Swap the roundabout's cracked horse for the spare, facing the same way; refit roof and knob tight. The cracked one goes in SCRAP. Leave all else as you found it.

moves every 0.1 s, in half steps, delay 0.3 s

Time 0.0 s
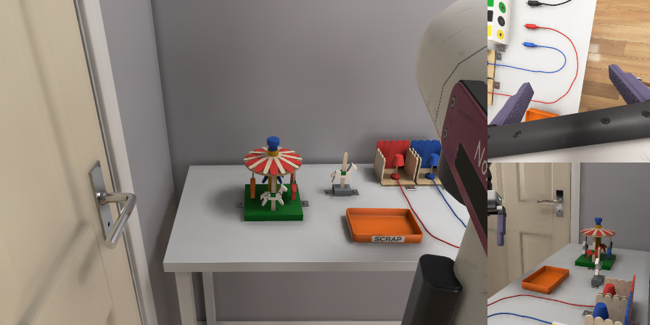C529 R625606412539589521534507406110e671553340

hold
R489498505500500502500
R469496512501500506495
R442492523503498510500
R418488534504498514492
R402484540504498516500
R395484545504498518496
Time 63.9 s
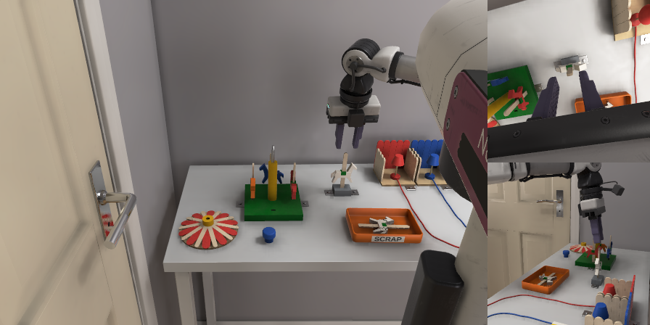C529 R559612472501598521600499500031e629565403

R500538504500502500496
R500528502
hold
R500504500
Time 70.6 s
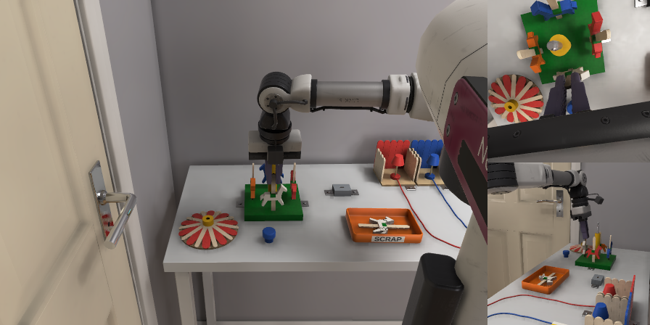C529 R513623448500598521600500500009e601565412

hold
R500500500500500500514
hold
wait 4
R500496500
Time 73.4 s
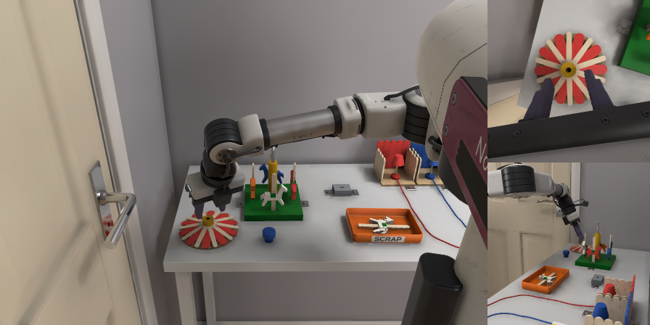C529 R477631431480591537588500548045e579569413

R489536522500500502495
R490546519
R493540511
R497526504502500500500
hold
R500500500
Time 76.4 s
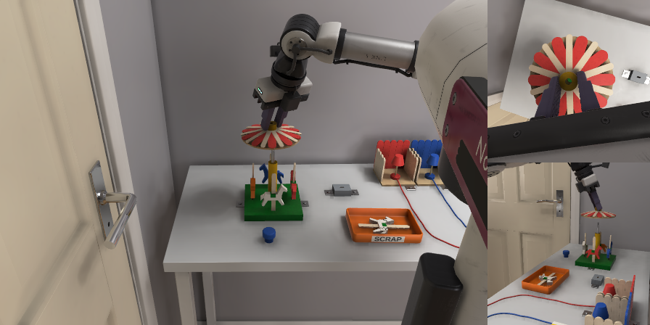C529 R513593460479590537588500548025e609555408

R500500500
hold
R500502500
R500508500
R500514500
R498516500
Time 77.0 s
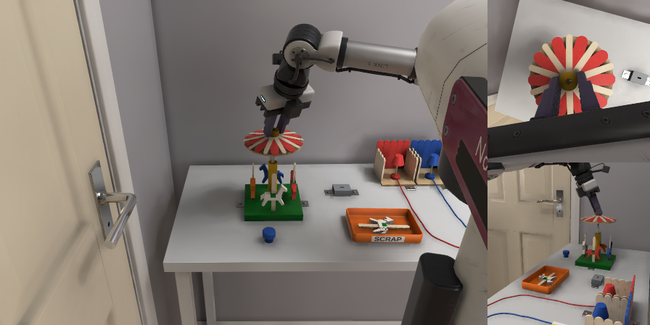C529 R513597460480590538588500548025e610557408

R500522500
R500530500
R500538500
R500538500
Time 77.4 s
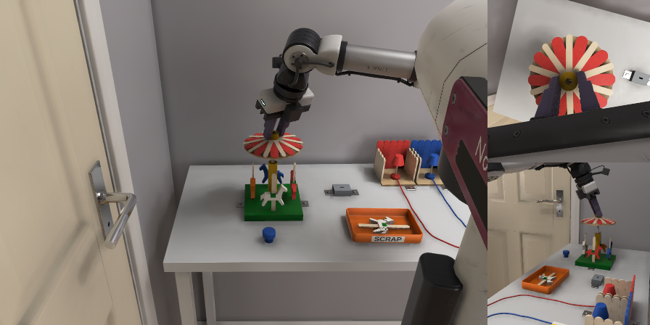C529 R513599460479590538588500548025e610558408

R500534500
R500526500
R500514498
R500506498
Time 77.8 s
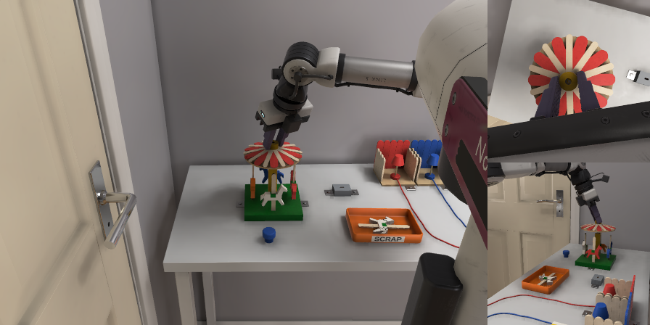C529 R513606460480590538588500548025e611561409

hold
hold
R500500500498500500519
hold
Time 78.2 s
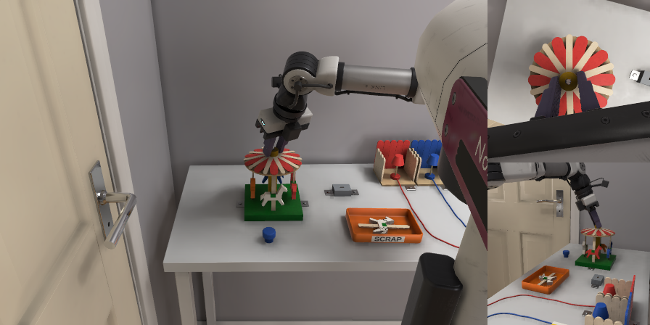C529 R513609460480590538588500548025e611562409

hold
hold
hold
hold
R500496500
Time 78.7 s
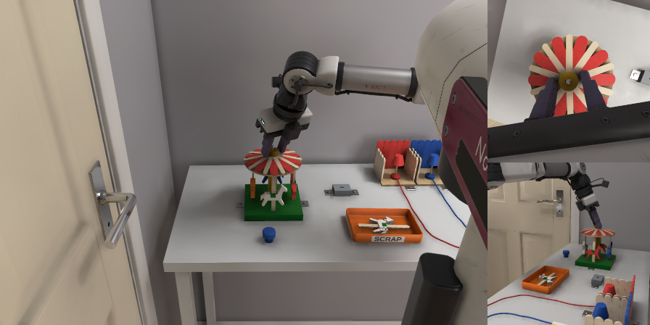C529 R513609460479591537588500548042e611563409

R503478494e504496498
R506460485500498498500
R507454471499490494500
R503462459499478488500
R496484452496470484500
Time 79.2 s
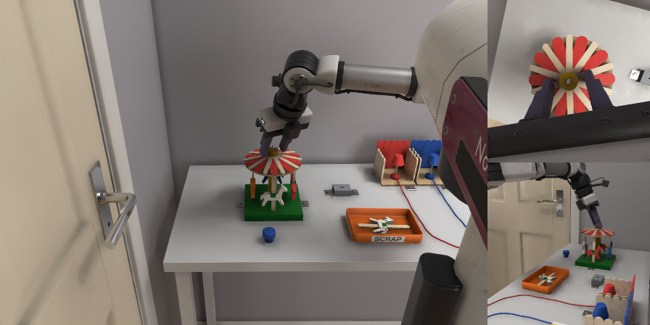C529 R513608460479591537588500548044e611562409

R492502451496466482500
R490512451496464480500
R492512453494462483500
R492514453494462483500
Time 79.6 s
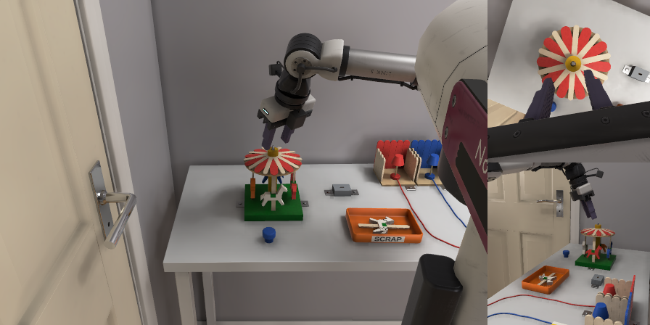C529 R514601452481592534581495559044e612558408

R490514453494462485500
R490516455494462485500
R493518459492462485500
R493524463490462487500
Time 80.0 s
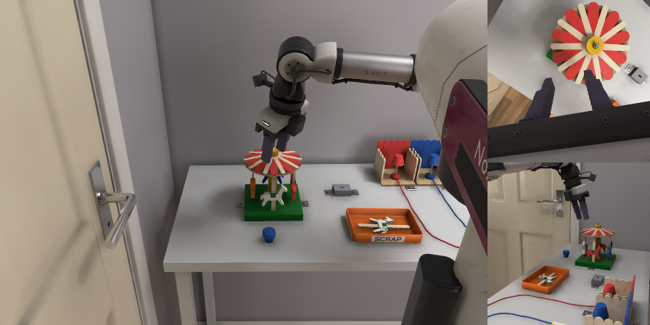C529 R512603443485595526562488578044e609557408

R494528466490462487500
R496532470493460489500
R497534472493460489500
R497538476491462489500
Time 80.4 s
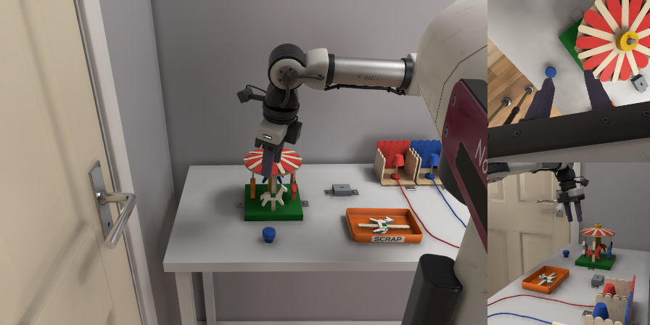C529 R510607434489598518538487592044e606558410

R498540480489462489503
R498544484489460491500
R498548486491462493500
R499562488491466493500
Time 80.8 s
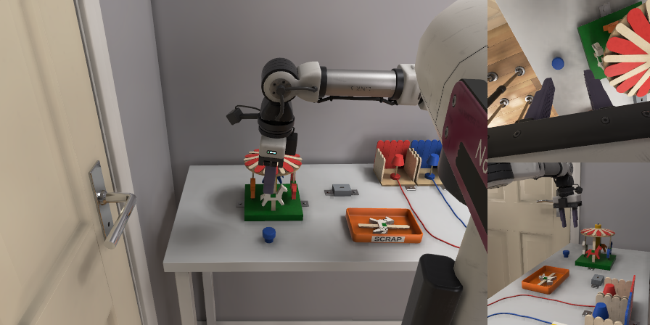C529 R510614429494599511511490599044e603562411

R501574490491472495503
R499570494494482497500
R500552496498492500500
R500526498
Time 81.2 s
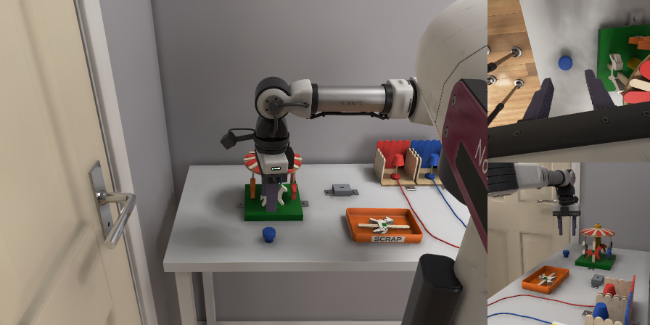C529 R509624426498600503484497599047e601568413

hold
R500500500
hold
hold
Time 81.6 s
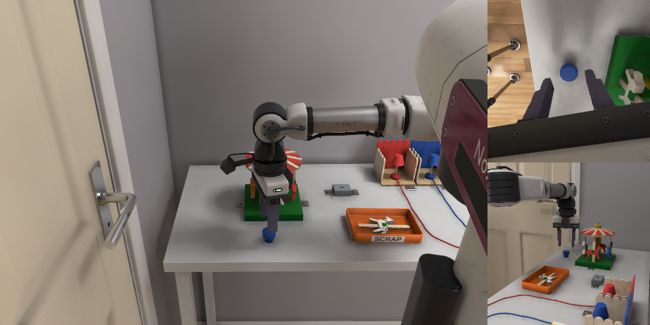C529 R509635425499600500476500597047e600574413

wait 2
R500522500500500500494
R500540500500500500493
R500548500
R500538500
R500522500
R500510500
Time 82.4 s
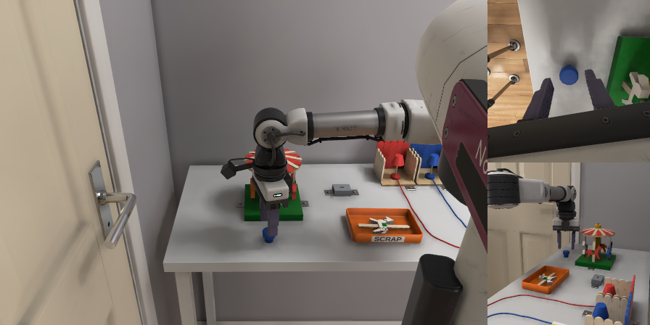C529 R509639425499600500476500597047e600576414

hold
R500500500500500500478
hold
hold
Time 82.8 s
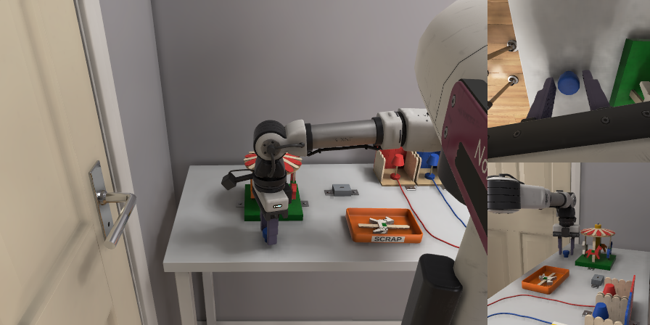C529 R509644425499600500476500597040e600578414

hold
R500496500
R500480500
R500458500e502488500
R500432502500498500500
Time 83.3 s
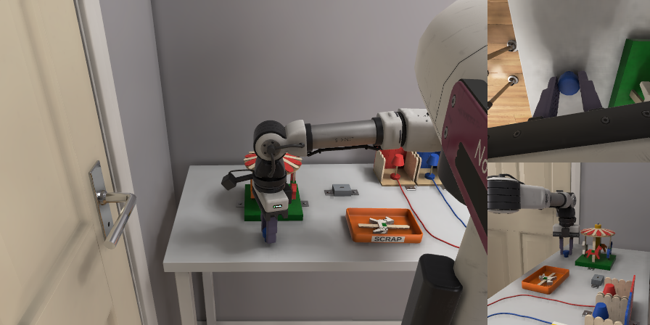C529 R509644425499600500476500597028e600578414

R501412506500494500500
R502400514502486498500
R503396522502478498500
R502400534500472498500
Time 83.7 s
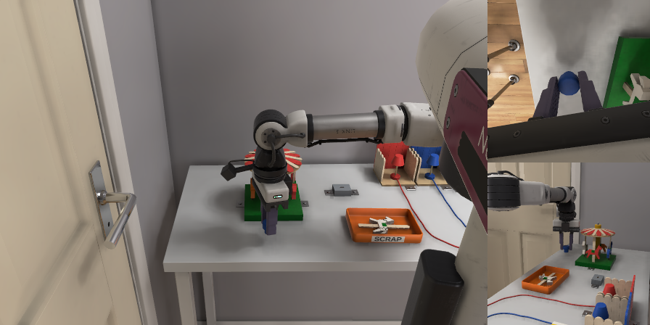C529 R509637425498600500476500597028e600576414

R504406550500468500500
R508416566500466500500
R509426577500466500500
R511440587500468500500
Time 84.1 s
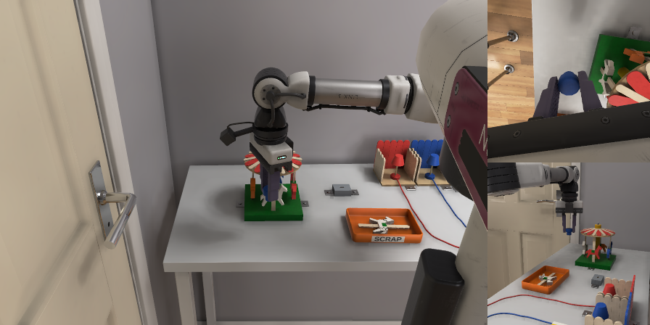C529 R510616429499600501463499593028e599566413

R509450594502470500500
R511472591502472500500
R510490579502476500500
R506514552502484500500
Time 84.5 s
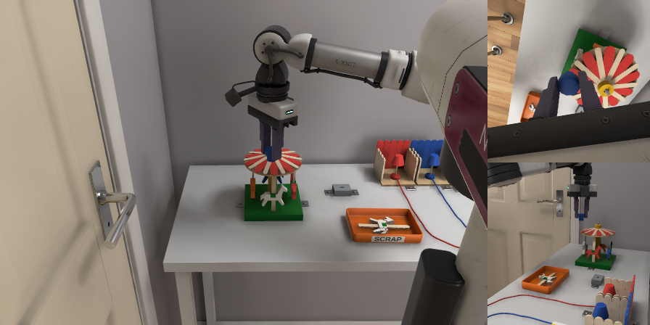C529 R511601444499600500442500582028e595560412

R503526524
R501524506
hold
hold
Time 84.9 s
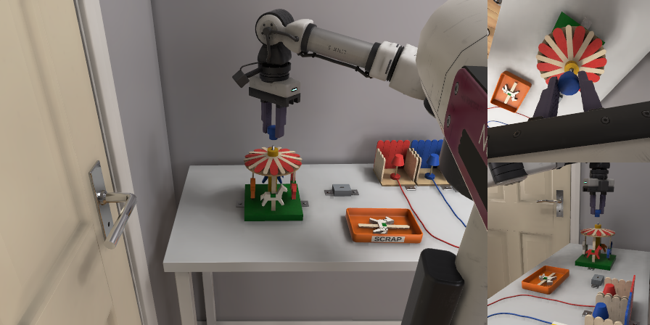C529 R513598459499600500430499571028e589560412

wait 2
R500504500
R498508500
R498512500
R500512498
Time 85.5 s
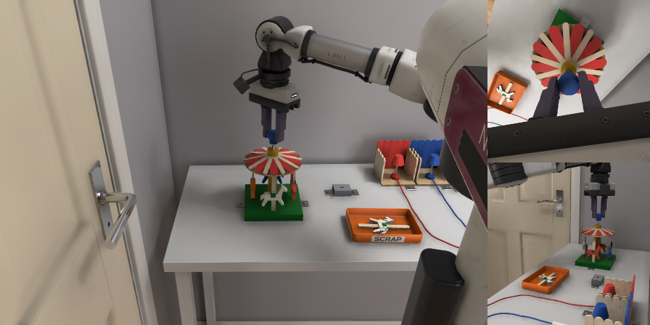C529 R513601460499600501429499571028e589561413

R500512498
R500510500
hold
R500502500
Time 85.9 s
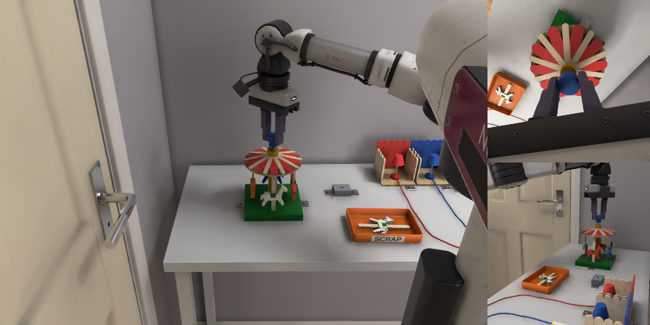C529 R513603460499600501429499571028e589562413

hold
hold
R500502500500544500500
R500502500500588500500
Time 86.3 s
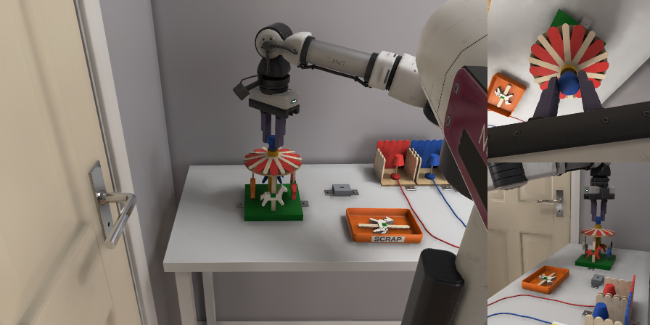C529 R513604460499600501429499571028e590563413

R500502500500612500500
R502502500500614500500
R502502500500614500500
R502502500500614500500
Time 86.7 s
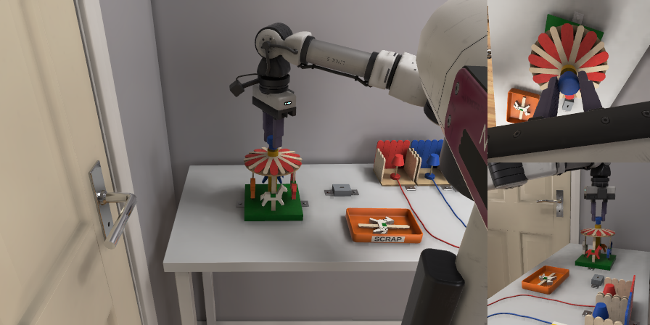C529 R513604460499600501461499592028e590562413

R502502500500614500500
R502502498500616500500
R502502498500616500500
R502502498498616500500
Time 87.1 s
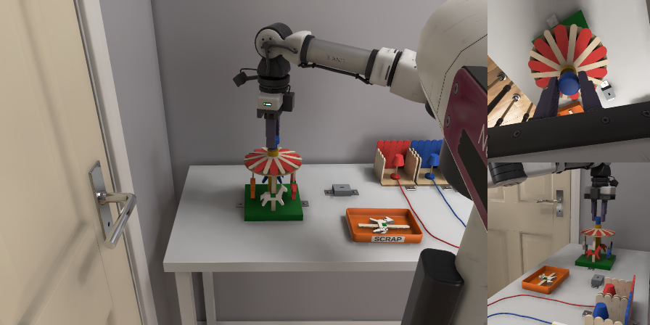C529 R513604460499600501537500593028e590560412

R502502498498614500500
R502502498498614500500
R502502498498614500500
R502502498498614500500
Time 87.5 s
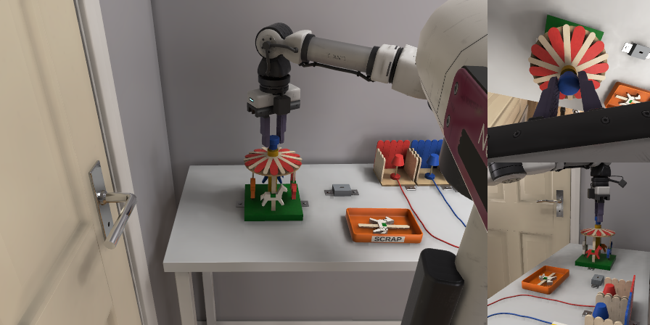C529 R513604460499600501593501538028e590558412

R500502498500614500500
R500502498500616500500
R500502498500616500500
R500502498500614500500e500494498
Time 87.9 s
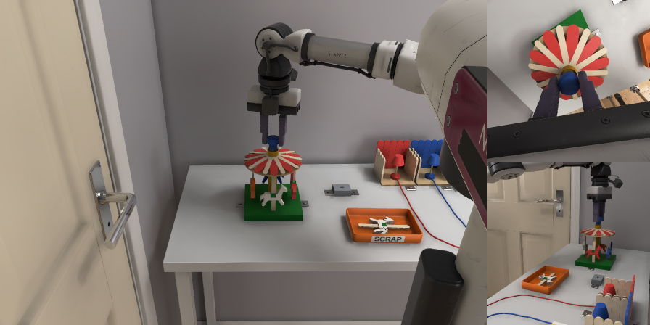C529 R513604460499600501592501461028e590555411

R500502498500614502500
R500502498500608502500
R500502500500572500500
hold
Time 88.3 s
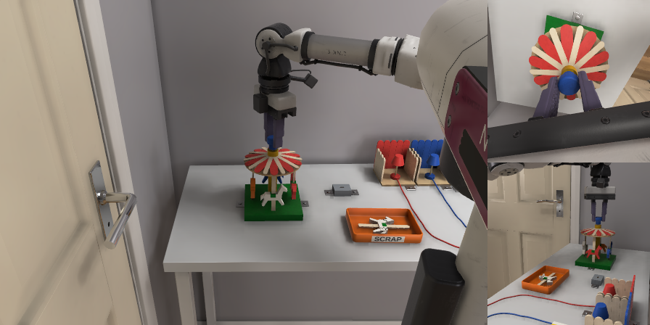C529 R513604460500600501536501407028e590552410

hold
hold
R500502500500500500510
R500502500500500500509
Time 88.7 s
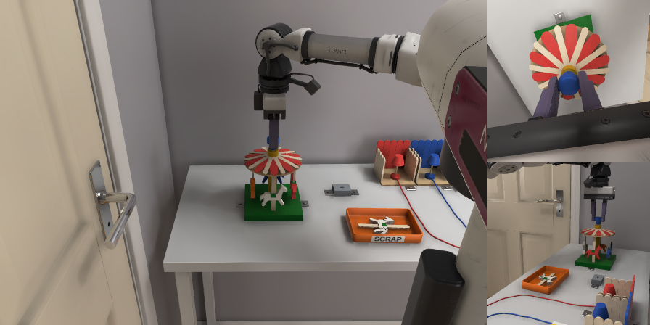C529 R513604460499600501496501400028e590551410

hold
hold
R500500500500476500500
R500500500500434500500
R500500500500402500500
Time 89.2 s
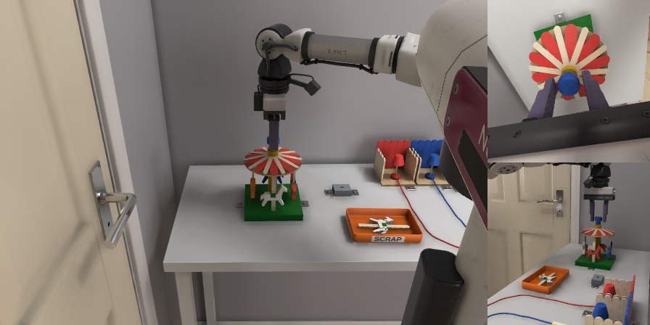C529 R513604460499600501495501400038e590551410

R500500500500390500500
R500500500500388500500
R500500500500388500500
R500500500500388500500
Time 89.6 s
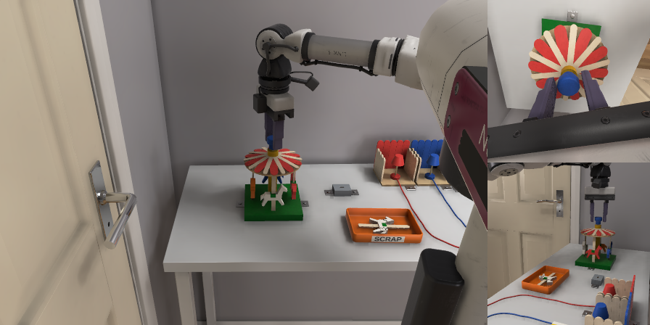C529 R513604460499600501541501409037e590553410

R500498500500388500500
R500500500500388500500
R498500500500388500500
R500500500500388500500
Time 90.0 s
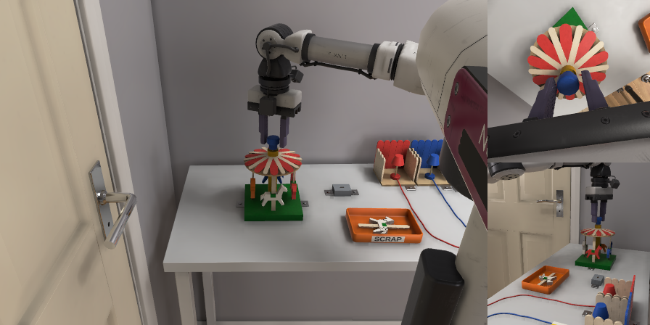C529 R513604460499600501593501464037e590555411

R500500500500388500500
R500500500500388500500
R500500500500388500500
R500500500500388500500
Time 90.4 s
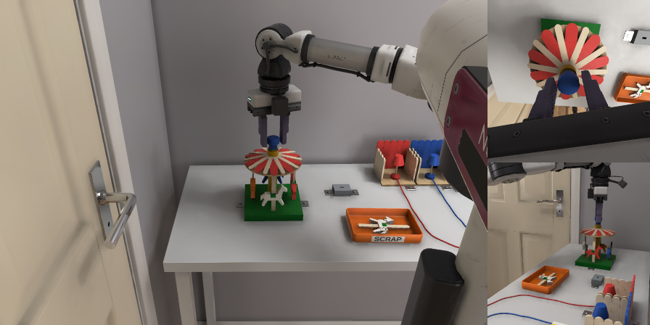C529 R513604460499600500592501540037e590558412

R500500500500388500500
R500500500500388500500
R498500500500388500500
R500500500500388500500
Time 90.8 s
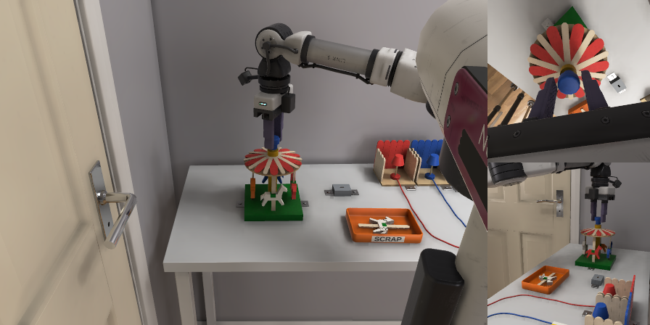C529 R513604460500600501538500593037e590560412

R500500500500388500500
R500500500500388500500
R500500500500388500500
R500500500500388500500
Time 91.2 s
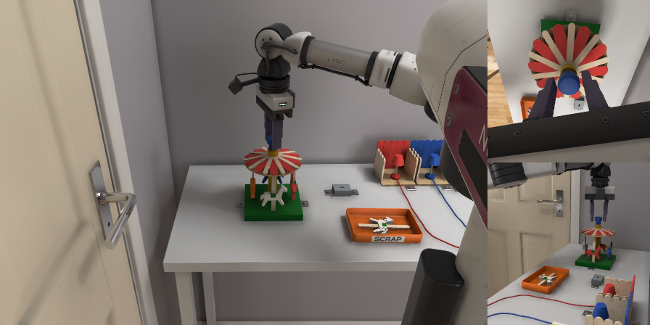C529 R513604460499600501462499592037e590561413

R500500500500388500500
R500500500500388500500
R500500500500386500500
R500500500500386500494
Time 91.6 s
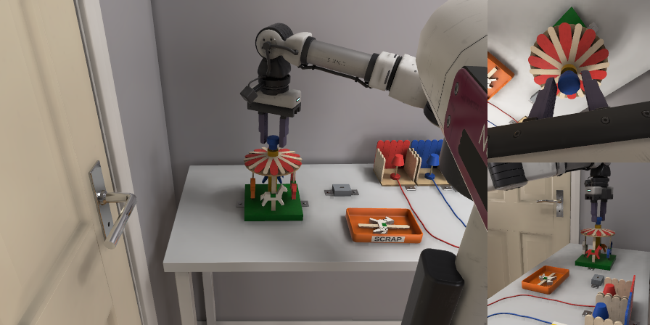C529 R513604460499600501408499539037e590563413

R500500500500388500500
R500500500500412498500
R500500500500452498500
hold
